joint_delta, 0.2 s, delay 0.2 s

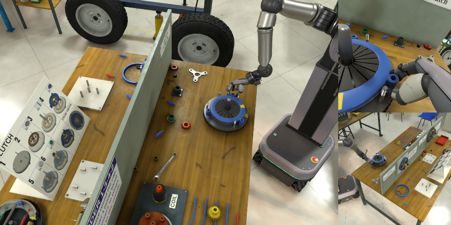R joints 121 41 10 116 31 57 11, 494 -309 58, 51 13 -85, 25 -97 0, 11, tips 8 30 103, 21 53 106, 5 55 106, -8 36 47. Torso joints 798. Base. Camera 1481 190 1244, -46 -43 -78, -69 73 0

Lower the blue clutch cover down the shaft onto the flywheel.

R538513478526500498490508t500495500i500505500m500504500r500499500 B500500500
